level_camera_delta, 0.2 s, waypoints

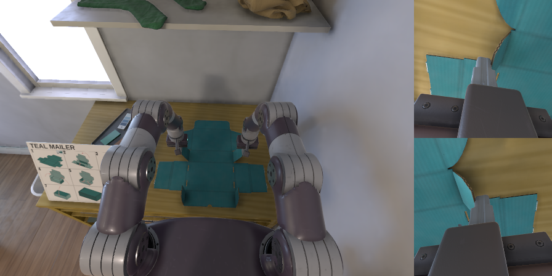R 188 829 514, 0 100 1, 100 0 -4, 0. L -140 829 525, 0 100 1, 100 1 -3, 0. Base. Head 2 54. Camera 895, 0 81 59, 100 0 0

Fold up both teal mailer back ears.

R459499502500500500501 L541499499500500500500
